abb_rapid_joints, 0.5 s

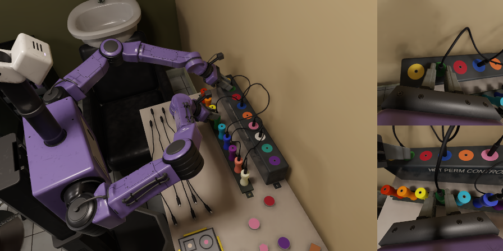R joints 106 7 64 88 38 70 73, 615 48 110, 71 6 -70, 9 -100 0, 24. L joints 102 31 64 69 86 36 7, 750 152 131, 65 -30 -70, -42 -91 0, 24. Torso joints 753. Base. Camera 240 -655 1006, 22 60 -77, 89 -45 -10
T_ROB_R: MoveAbsJ [105.9,7.4,64.0,88.3,38.2,70.0,73.0], vmax, fine, tool0;
T_ROB_R: g_MoveTo 24.2;
T_ROB_L: MoveAbsJ [102.1,30.8,64.0,69.1,85.8,36.4,7.1], vmax, fine, tool0;
T_ROB_L: g_MoveTo 23.8;
Set_torso [752.5];
Set_base [0.0,0.0,0.0];

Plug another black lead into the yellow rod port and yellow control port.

T_ROB_R: MoveAbsJ [116.4,11.6,67.9,98.1,50.6,77.0,59.1], vmax, fine, tool0;
T_ROB_L: MoveAbsJ [113.1,40.0,60.1,84.3,83.0,40.5,11.1], vmax, fine, tool0;
